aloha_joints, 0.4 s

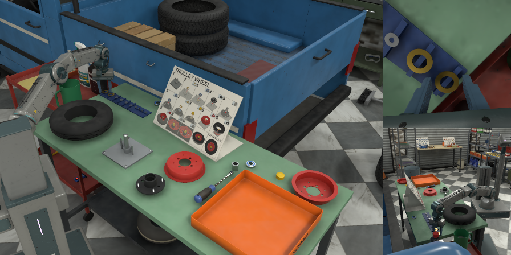R joints 43 63 -21 40 19 79 -31, 513 -538 905, 0 1 -100, 44 90 1, 45. Torso joints 473. Base. Camera -1312 23 1939, 70 -43 -57, -52 -85 1
[0.754, 1.106, -0.365, 0.700, 0.336, 1.378, -0.533, 0.41, 0.473, 0.000, 0.000, 0.000]

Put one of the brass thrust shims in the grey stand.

[0.755, 1.107, -0.365, 0.698, 0.336, 1.378, -0.533, 0.28, 0.473, 0.000, 0.000, 0.000]
